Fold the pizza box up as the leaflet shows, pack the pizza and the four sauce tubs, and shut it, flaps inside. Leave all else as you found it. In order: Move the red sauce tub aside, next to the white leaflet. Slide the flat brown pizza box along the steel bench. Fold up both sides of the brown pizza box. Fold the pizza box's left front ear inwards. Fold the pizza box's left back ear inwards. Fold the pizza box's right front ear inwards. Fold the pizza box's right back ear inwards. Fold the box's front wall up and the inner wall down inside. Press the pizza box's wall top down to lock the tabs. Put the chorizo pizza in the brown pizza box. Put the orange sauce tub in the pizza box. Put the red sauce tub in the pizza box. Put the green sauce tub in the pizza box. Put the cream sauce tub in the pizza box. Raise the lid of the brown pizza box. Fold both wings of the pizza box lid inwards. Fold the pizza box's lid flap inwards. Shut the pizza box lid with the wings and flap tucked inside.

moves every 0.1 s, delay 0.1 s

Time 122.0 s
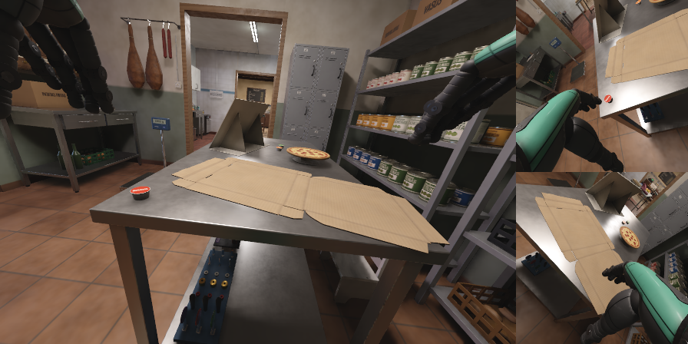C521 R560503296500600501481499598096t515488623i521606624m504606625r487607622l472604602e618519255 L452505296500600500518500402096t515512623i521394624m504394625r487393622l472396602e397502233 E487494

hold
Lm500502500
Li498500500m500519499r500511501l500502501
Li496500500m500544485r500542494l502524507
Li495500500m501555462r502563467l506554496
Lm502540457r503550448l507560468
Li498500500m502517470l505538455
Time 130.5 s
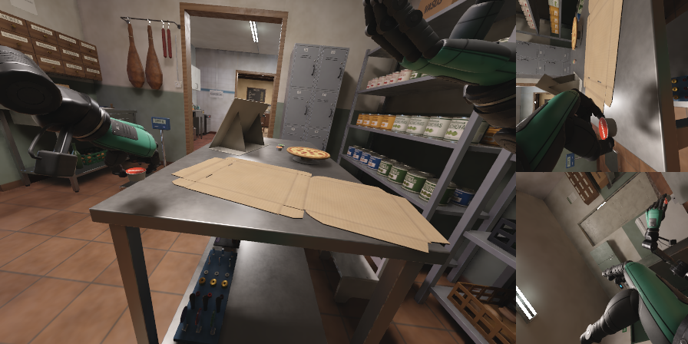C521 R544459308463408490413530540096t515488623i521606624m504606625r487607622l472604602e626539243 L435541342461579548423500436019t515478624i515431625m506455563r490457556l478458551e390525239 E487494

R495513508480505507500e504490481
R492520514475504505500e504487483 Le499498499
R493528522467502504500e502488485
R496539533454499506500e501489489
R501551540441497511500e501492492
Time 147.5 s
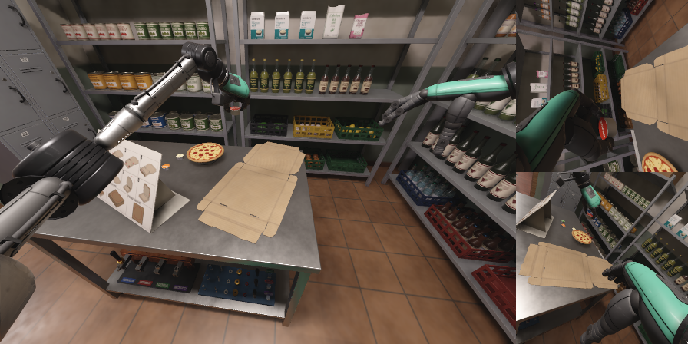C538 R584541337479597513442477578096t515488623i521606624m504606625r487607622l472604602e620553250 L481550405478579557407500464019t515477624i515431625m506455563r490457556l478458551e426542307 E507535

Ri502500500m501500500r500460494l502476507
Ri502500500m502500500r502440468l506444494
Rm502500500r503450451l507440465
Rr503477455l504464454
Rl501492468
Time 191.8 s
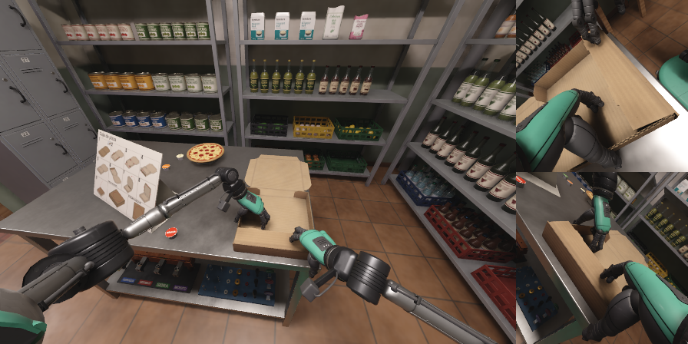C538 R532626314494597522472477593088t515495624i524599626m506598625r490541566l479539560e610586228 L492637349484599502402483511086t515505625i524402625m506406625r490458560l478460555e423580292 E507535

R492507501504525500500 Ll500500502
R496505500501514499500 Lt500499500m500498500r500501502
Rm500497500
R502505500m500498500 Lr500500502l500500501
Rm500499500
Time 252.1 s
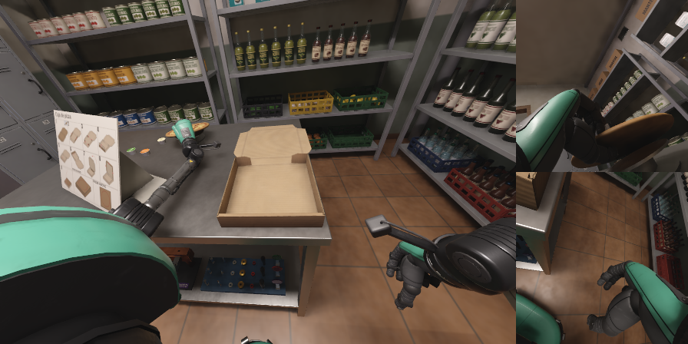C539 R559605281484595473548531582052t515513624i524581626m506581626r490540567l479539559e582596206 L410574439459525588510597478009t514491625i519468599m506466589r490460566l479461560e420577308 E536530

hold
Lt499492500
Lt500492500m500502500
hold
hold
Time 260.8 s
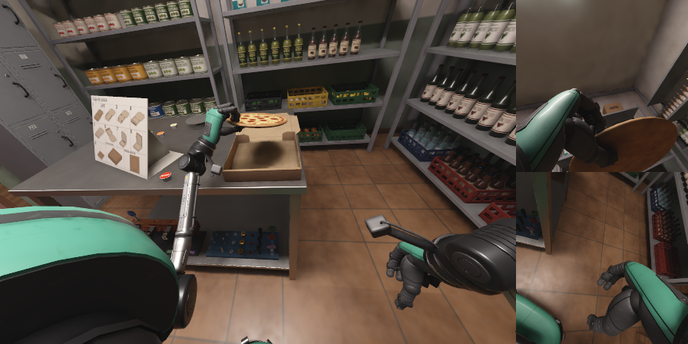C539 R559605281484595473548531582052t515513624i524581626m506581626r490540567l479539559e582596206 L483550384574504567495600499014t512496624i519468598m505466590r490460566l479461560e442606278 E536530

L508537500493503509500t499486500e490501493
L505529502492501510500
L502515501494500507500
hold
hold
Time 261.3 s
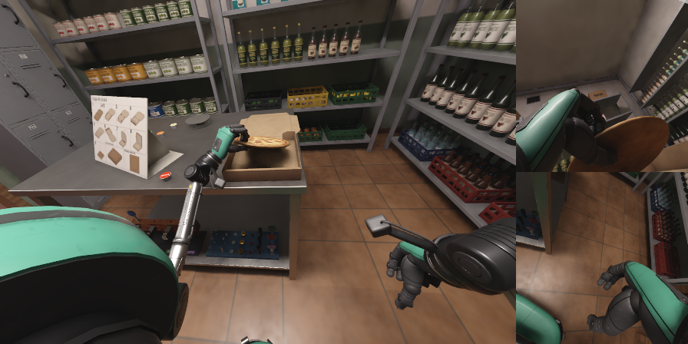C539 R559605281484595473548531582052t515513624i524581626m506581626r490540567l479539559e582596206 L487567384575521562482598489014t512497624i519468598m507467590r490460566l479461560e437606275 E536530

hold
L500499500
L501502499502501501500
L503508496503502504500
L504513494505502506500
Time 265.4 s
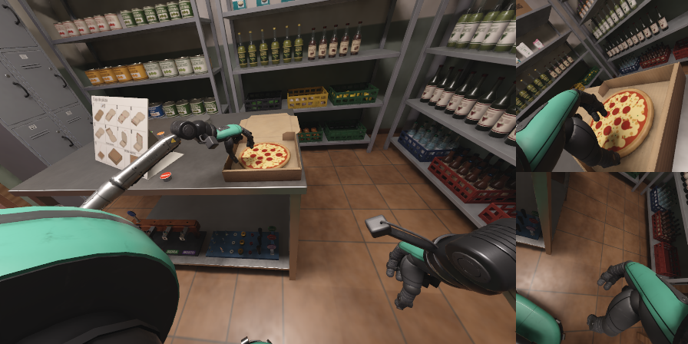C539 R559606281484595473548531582052t515513624i524581626m506581626r490540567l479539559e582596206 L480580382527594522428535441061t515500624i523424625m505425623r490460566l479461560e397564296 E536530

Lt500496500i500497500
L500499500t500496500i500498500
Lt500496500m500499500
Lt500495500
Lt500495500
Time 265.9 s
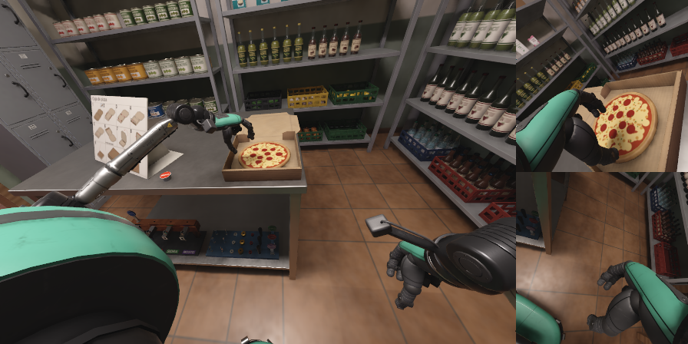C539 R559605281484595473548531582052t515513624i524581626m506581626r490540567l479539559e582596206 L480573382524595520426531440061t515494624i523418625m506418625r490460566l479461560e397560299 E536530

hold
L501500500
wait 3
Lt500501500i500498500
Lt500505501i498493501m499510497
Lt500513501i495485501m499529481
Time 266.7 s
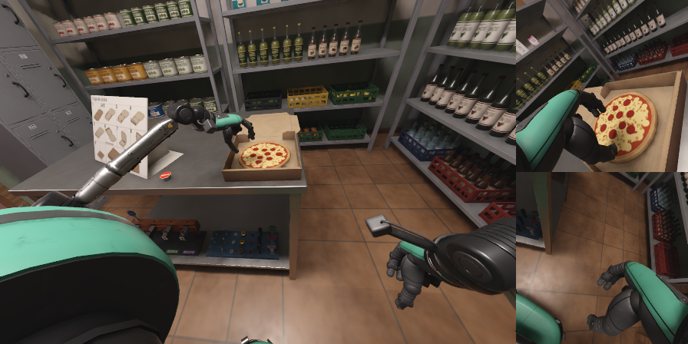C539 R559605281484595473548531582052t515513624i524581626m506581626r490540567l479539559e582596206 L480573382524595520426531440057t515490624i523417625m506417625r490460566l479461560e397560299 E536530

Lt500519499i494482499m500535462
Lt500517497i494486497m501526459
Lt500510498
hold
Lm500500494
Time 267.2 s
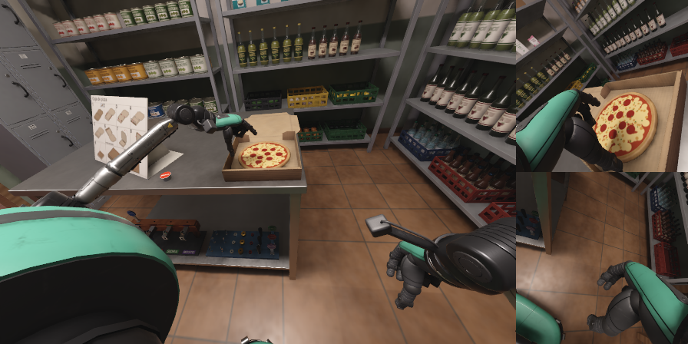C539 R559605281484595473548531582052t515513624i524581626m506581626r490540567l479539559e582596206 L480573382524595520427531440070t515511623i516396624m506456581r490460566l479461560e397560299 E536530

hold
hold
Rt500499501i500502500m500498499
Rt500492501i498509501m499484492
Rt500483501i495518500m499471477
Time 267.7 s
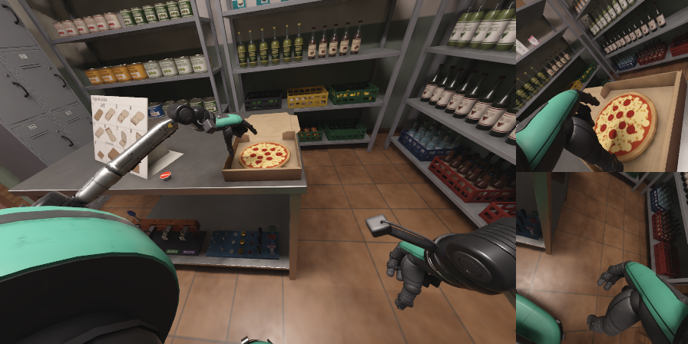C539 R559605281484595473548531582053t515512625i524582626m506579625r490540567l479539559e582596206 L480573382524595520427531440072t515512623i515395624m506456575r490460566l479461560e397560299 E536530

Rt500479499i494519499m500469460
Rt500483498i494515497m500480460
Ri498508498m501493478
Ri498503499m501497492
Rm500500496
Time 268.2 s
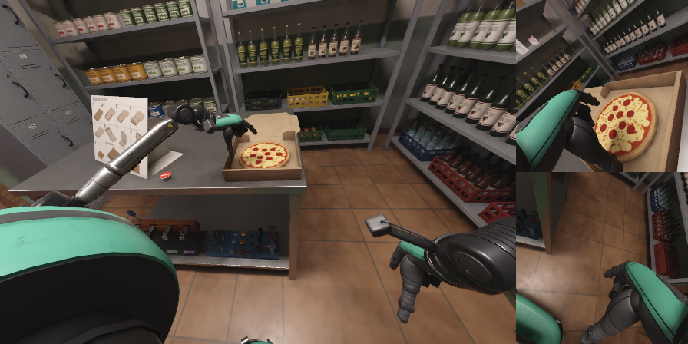C539 R559605281484595473548531582070t515489623i517605624m506544578r490540567l479539559e582596206 L480573382524595520427531440072t515512623i515395624m506456575r490460566l479461560e397560299 E536530

hold
hold
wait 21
L502498499500501499500
L505495498501503497500
L509491496503505495500
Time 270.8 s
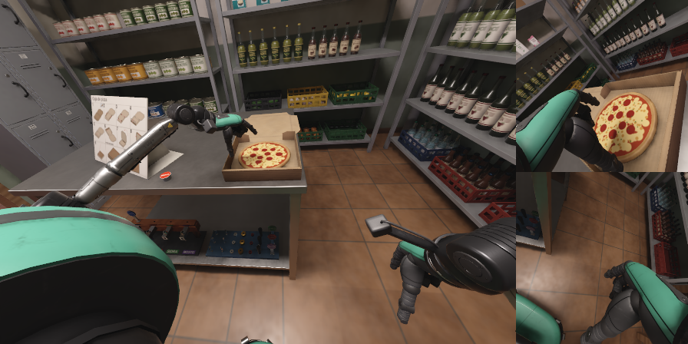C539 R559605281484595473548531582071t515488623i515605624m506544575r490540567l479539559e582596206 L480573382524595520426531440072t515512623i515395624m506456575r490460566l479461560e397560299 E536530

L513487495504507493500e501504499
L517481493505508490500e501503499
L519476492507509487500e501503499
L520471491508510485500e502506499
L520466491510510483500e502507499
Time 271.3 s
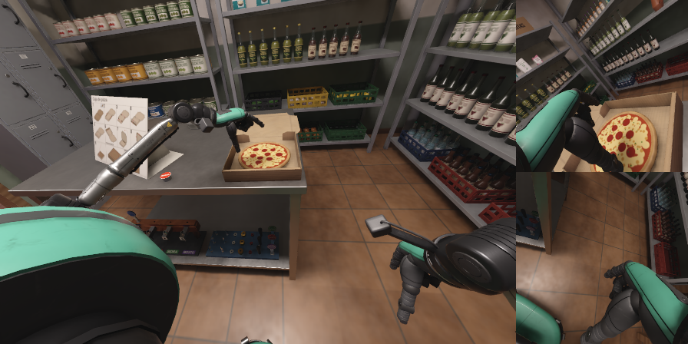C539 R559605281484595473548531582071t515488623i515605624m506544575r490540567l479539559e582596206 L488566380540589523425546452072t515512623i515395624m506456575r490460566l479461560e398562299 E536530

L519459491511509480500e503508499
L516453491513507477500e503509498
L512448492514505476500e504509498
L506445494514503474500e505510499
L500442497513500473500e505511499
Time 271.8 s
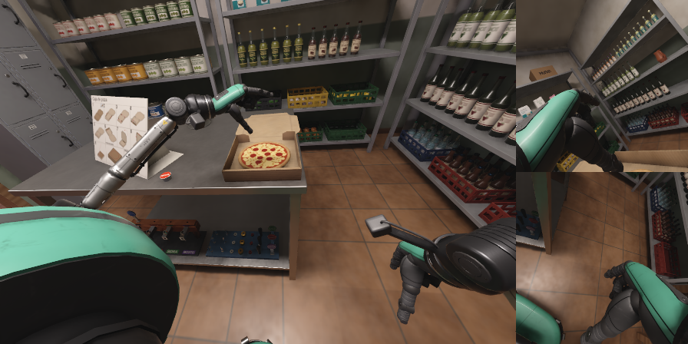C539 R559605281484595473548531582071t515488623i515605624m506544575r490540567l479539559e582596206 L498544375570564530441577474072t515512623i515395624m506456575r490460566l479461560e399565298 E536530

L492443501511496472500e506512499
L485444505509492472500e506512499
L478449508506489473500e506512498
L473456512503487475500e507513499
L469465516499485477500e508513499
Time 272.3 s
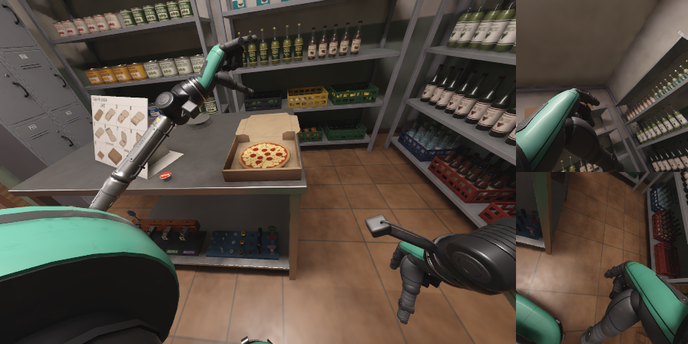C539 R559605281484595473548531582071t515488623i515605624m506544575r490540567l479539559e582596206 L494514377587520545484598487072t515512623i515395624m506456575r490460566l479461560e402570298 E536530

L468476519494484480500
L470487521490484484500e509512499
L473496521486486488500e509511500
L476506521483487494500e509510500
L478517521479487500500e508508501
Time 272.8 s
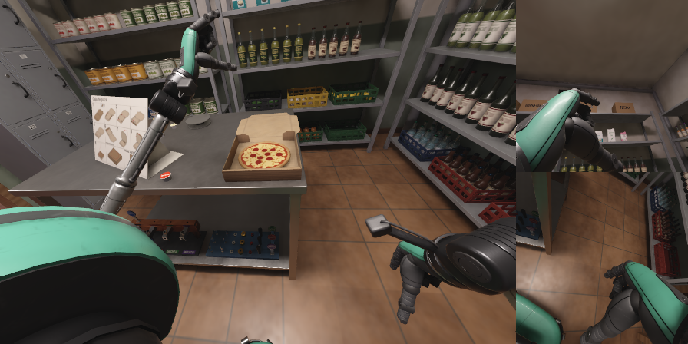C539 R559605281484595473548531582071t515488623i515605624m506544575r490540567l479539559e582596206 L479502387575501566520595476072t515512623i515395624m506456575r490460566l479461560e405575297 E536530

L480523519476488507500e506504502
L482529513475491514500e504501503
L486530504476495519500e502498504
L491532495478500522500e501497504
L495531487480505523500e500496505
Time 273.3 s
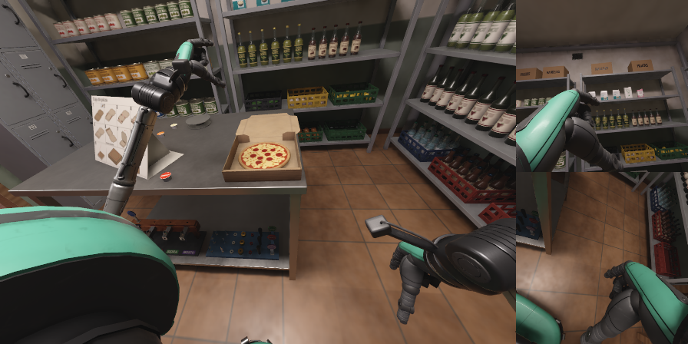C539 R559605281484595473548531582071t515488623i515605624m506544575r490540567l479539559e582596206 L469516396559537571514582445072t515512623i515395624m506456575r490460566l479461560e408577298 E536530

L497529480482509523500e500495504
L499527474484512523500e499495504
L500523470487515523500e500494504
L499521467489518521500e500496504
L498517467491519519500e500495503
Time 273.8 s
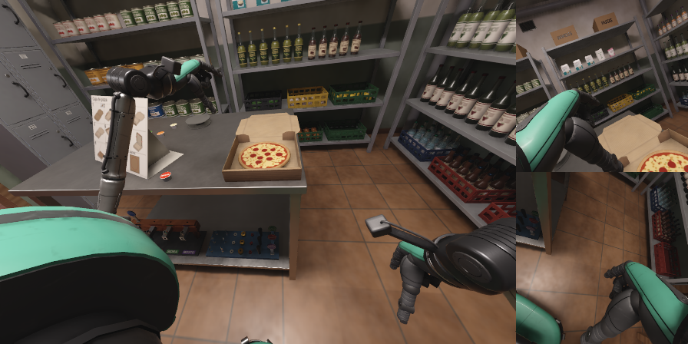C539 R559605281484595473548531582071t515488623i515605624m506544575r490540567l479539559e582596206 L467531385545576547475562425072t515512623i515395624m506456575r490460566l479461560e408576300 E536530

L498515468493518517500e499496503
L497511471495517515500e499495503
L496509474496516513500e500497503
L496506478497514511500e500496503
L497505483498511508500e500497502
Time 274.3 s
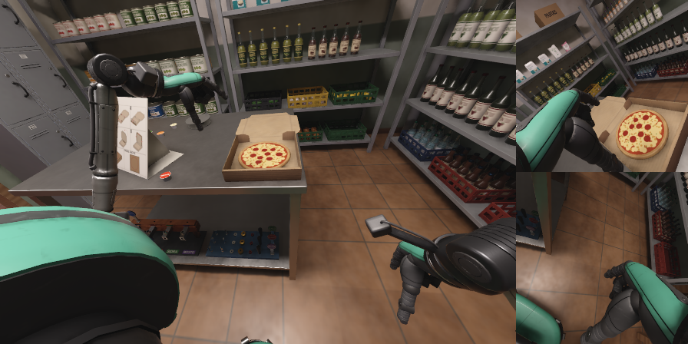C539 R559605281484595473548531582071t515488623i515605624m506544575r490540567l479539559e582596206 L465539369532591527438541433072t515512623i515395624m506456575r490460566l479461560e408574301 E536530

L497503488499508506500e499498501
L498501493
L499500497499502501500
L500500499
hold
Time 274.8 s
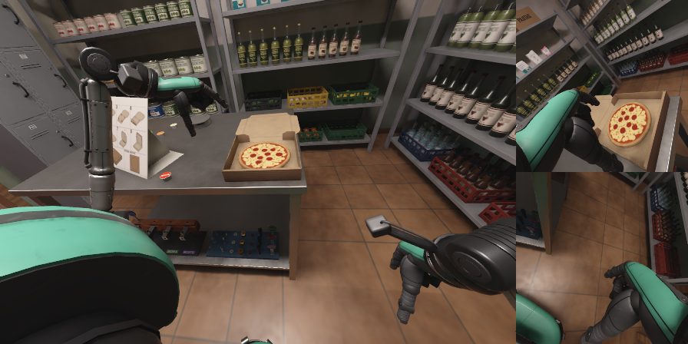C539 R559605281484595473548531582071t515488623i515605624m506544575r490540567l479539559e582596206 L463541363526594522427534441072t515512623i515395624m506456575r490460566l479461560e408574301 E536530

hold
hold
hold
R523490503503490495500e529479492
R547480507506480491500e549462483
R563474508508475489500e549459477
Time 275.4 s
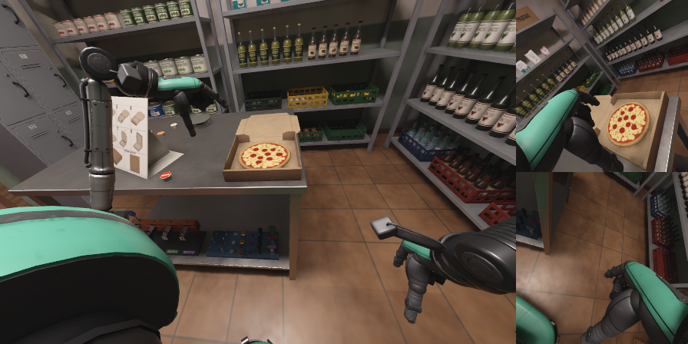C539 R565603282490596474543527586071t515488623i515605624m506544575r490540567l479539559e585594205 L463541363527594521427534441072t515512623i515395624m506456575r490460566l479461560e408574301 E536530

R562475508508474490500
R561474508509474489500
R561473508509474488500
R561474507509474488500e513482478
R561475507509474489500e509485482
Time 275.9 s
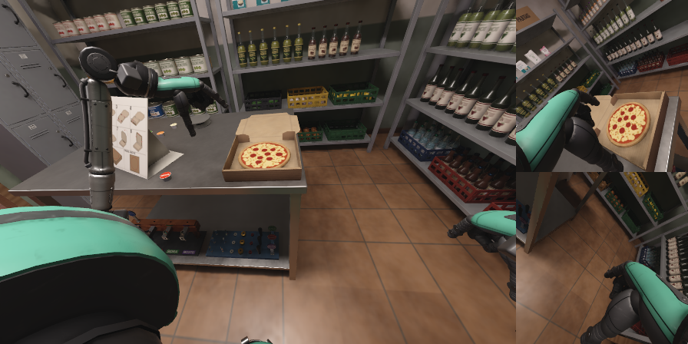C539 R597590287518598490504510599071t515488623i515605624m506544575r490540567l479539559e603578194 L463541363527594521427534441072t515512623i515395624m506456575r490460566l479461560e408574301 E536530

R562476507509474489500
R562476507509474488500
R562476507509474488500
R562475507509474488500
R563475507509474488500
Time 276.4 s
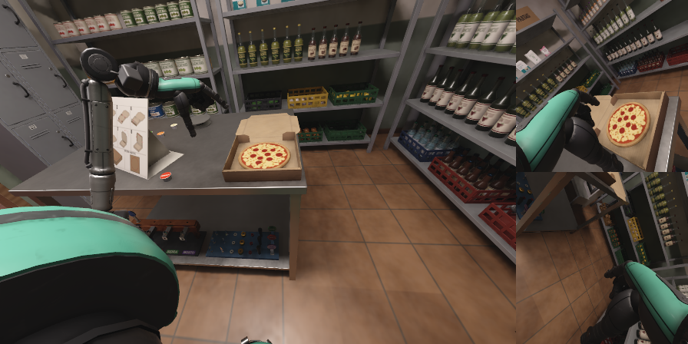C539 R628578291536592516461499592071t515488623i515605624m506544575r490540567l479539559e607570188 L463541363527594521427534441072t515512623i515395624m506456575r490460566l479461560e408574301 E536530

R564475507509474488500
R564475507509474487500
R561477506508476488500
R539485504505484492500
R516494502
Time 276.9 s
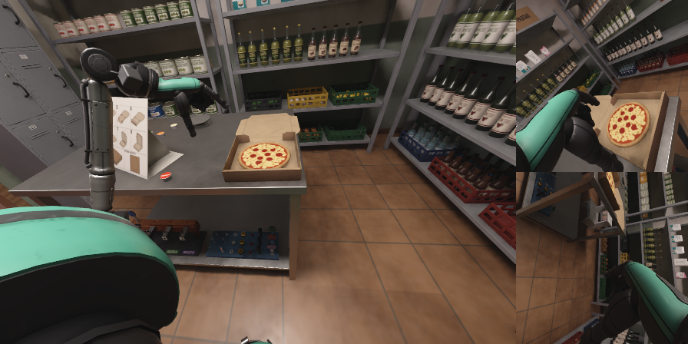C539 R659565295540580545426499568071t515488623i515605624m506544575r490540567l479539559e610561200 L463541363527594521427534441072t515512623i515395624m506456575r490460566l479461560e408574301 E536530

R501500500500499498500
hold
R500501499
hold
hold
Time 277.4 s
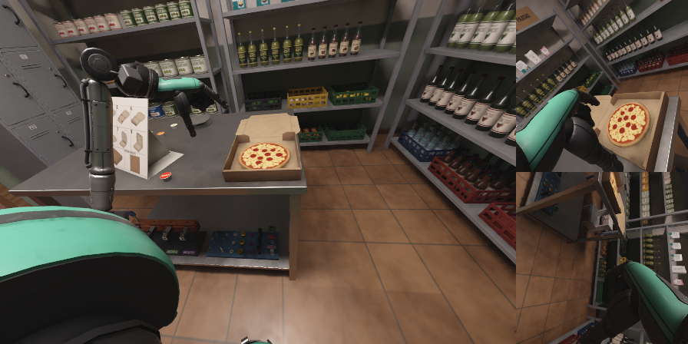C539 R661565295541579547425500566071t515488623i515605624m506544575r490540567l479539559e611559203 L463541363527594521427534441072t515512623i515395624m506456575r490460566l479461560e408574301 E536530

hold
B501502502
B503506508
B507513516
B511521526
B514528534
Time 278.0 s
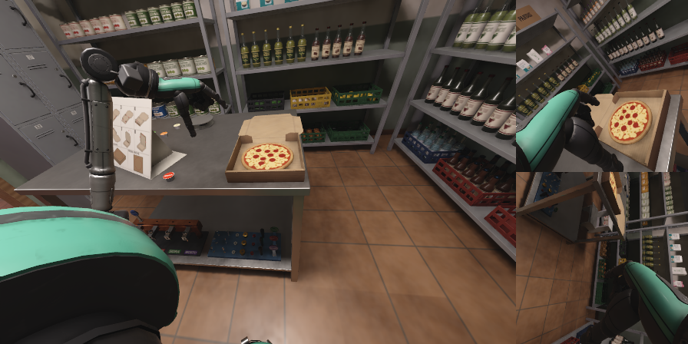C539 R661565295540579547425500566071t515488623i515605624m506544575r490540567l479539559e610559204 L463541363526594522427534441072t515512623i515395624m506456575r490460566l479461560e408574302 E536530

B517535542
B519541549
B522547557
B524552563
B526557569
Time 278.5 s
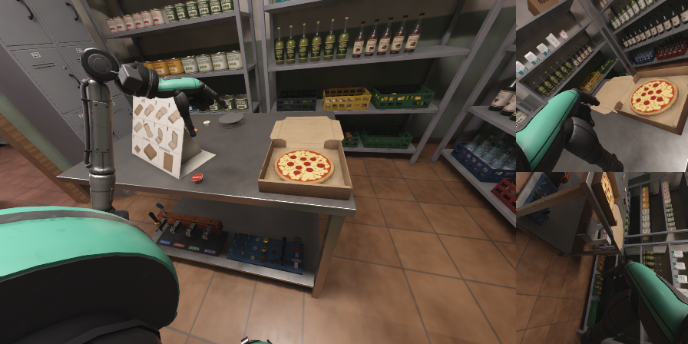C539 R661565295540579547425500566071t515488623i515605624m506544575r490540567l479539559e610559203 L463541363526594521427534441072t515512623i515395624m506456575r490460566l479461560e408574302 E536530

B527562574
B529565578
B530568581
B531570584
B531572586
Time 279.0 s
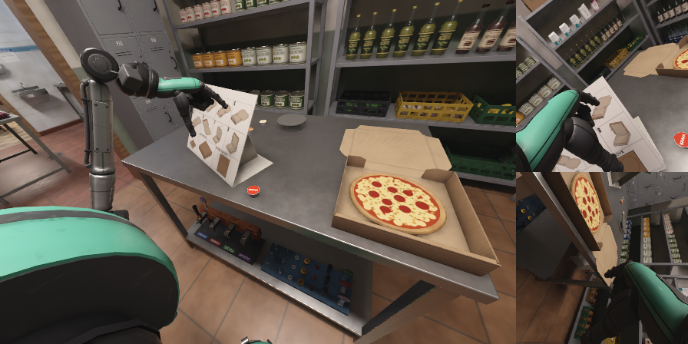C539 R661565295540579546425500566071t515488623i515605624m506544575r490540567l479539559e610559203 L463541363526594521427534441072t515512623i515395624m506456575r490460566l479461560e408574301 E536530

B531572586
B531572586
B530571585
B530569583
B529566580
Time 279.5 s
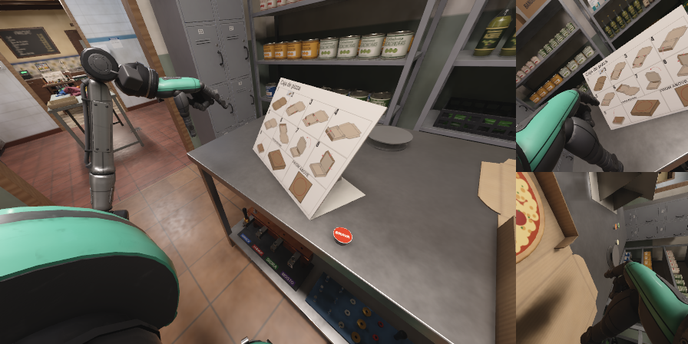C539 R661565295540579546425500566071t515488623i515605624m506544575r490540567l479539559e610559203 L463541363527594521427534441072t515512623i515395624m506456575r490460566l479461560e408574301 E536530

B528563576
B527559571
B525554565
B523549559
B520543553
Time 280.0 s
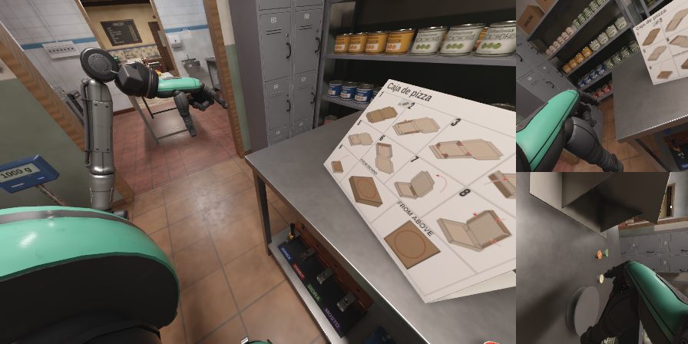C539 R661565295541579546425500566071t515488623i515605624m506544575r490540567l479539559e611559202 L463541363527594521427534441072t515512623i515395624m506456575r490460566l479461560e408574301 E536530

B518537545
B515530538
B512524529
B508517521
B505510511
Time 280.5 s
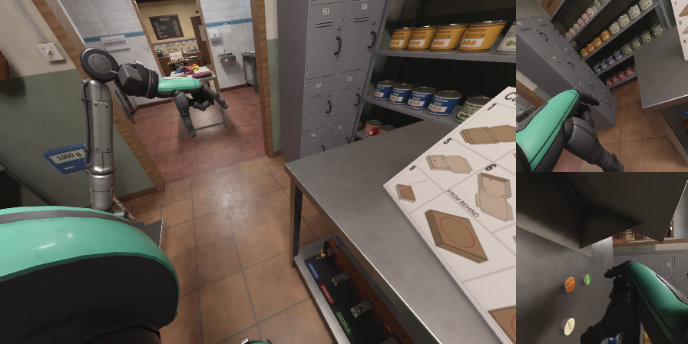C539 R661565295541579546425500566071t515488623i515605624m506544575r490540567l479539559e611559202 L463541363527594521427534441072t515512623i515395624m506456575r490460566l479461560e408574301 E536530

hold
hold
hold
hold
hold
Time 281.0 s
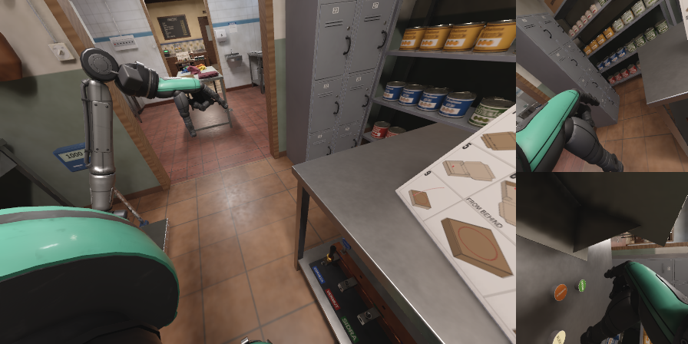C539 R661565295541579546425500566071t515488623i515605624m506544575r490540567l479539559e610559203 L463541363527594521427534441072t515512623i515395624m506456575r490460566l479461560e408574302 E536530

hold
E498500
E483498
E455496
E420493
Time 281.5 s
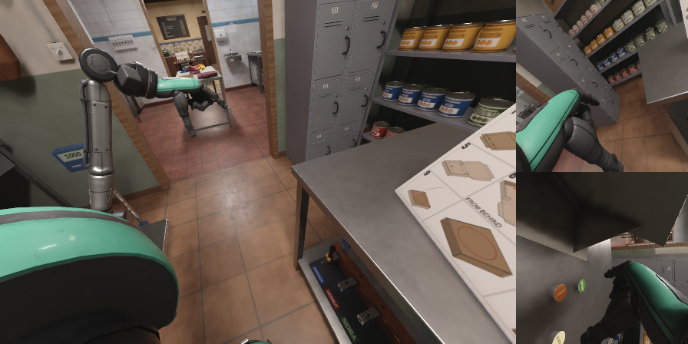C539 R660565297540579547424500565071t515488623i515605624m506544575r490540567l479539559e611559204 L462541363526594522428534440072t515512623i515395624m506456575r490460566l479461560e407574300 E535530

E387491
E364489
E355488
E362488
E384490
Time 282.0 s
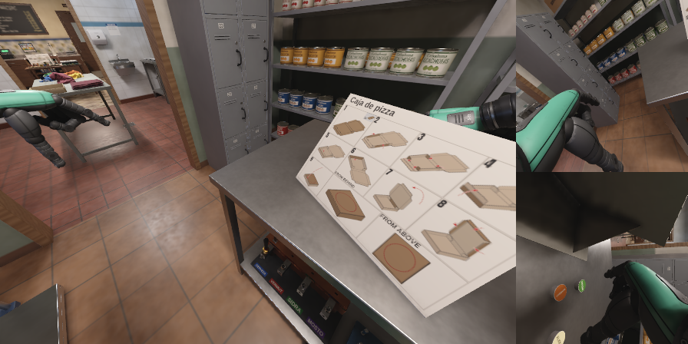C539 R603565367511579561402500518071t515488623i515605624m506544575r490540567l479539559e607559262 L399541325512594532467534412072t515512623i515395624m506456575r490460566l479461560e383574244 E505527

E419493
hold
hold
hold
hold
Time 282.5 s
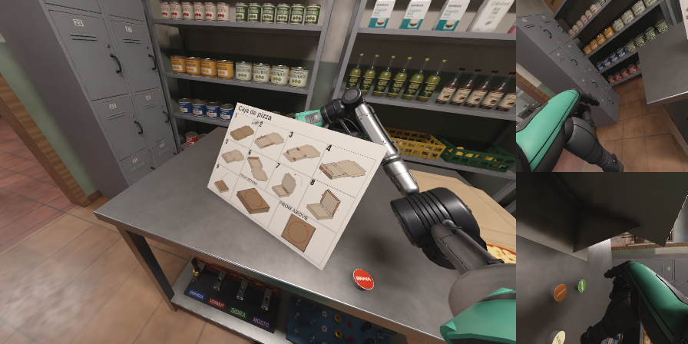C536 R538566397486579560403500477071t515488623i515605624m506544575r490540567l479539559e584560303 L368542276498594534506534406072t515512623i515395624m506456575r490460566l479461560e386575195 E480525

hold
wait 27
R497514503500501500500t500509501i500496501
R493529507t500510502i500491502
R490539510500502500500t500509501i500488501
R490535509t500507500i500494500
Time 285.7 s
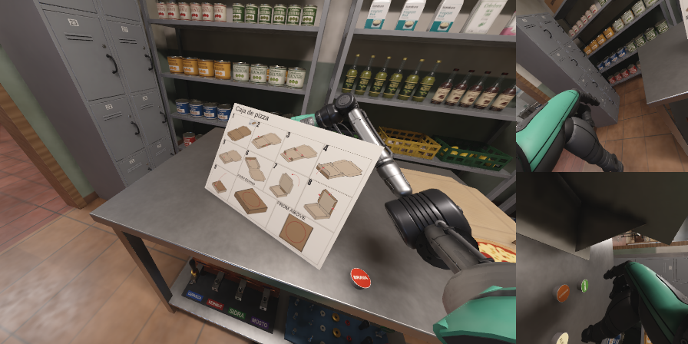C536 R535572399486579560403500477062t515495624i515600625m506544575r490540567l479539559e582562303 L367542275498594534506534406072t515512623i515395624m506456575r490460566l479461560e386575195 E480525

R494523505i500496500
Ri500498500r500500499
R500500500t500507501i500491501m500500498r500501498l500500499
Rt500503500i500499500m501500500r500501500l500499500
Rt499500500i500501500
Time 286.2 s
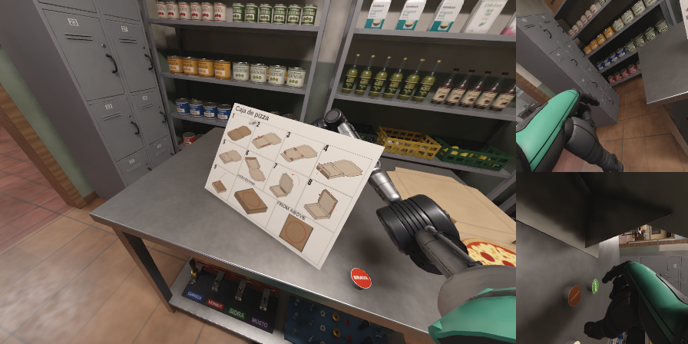C536 R533582401487579560402500479048t515503624i516590626m506544574r490540566l479539559e580565303 L367542275498594534506534406072t515512623i515395624m506456575r490460566l479461560e386575195 E480525

Rt500497500m500500501r500500501l500500501
Rt500498500
hold
hold
R498515502t500502500i500499500
R496529505t500505500i500497500
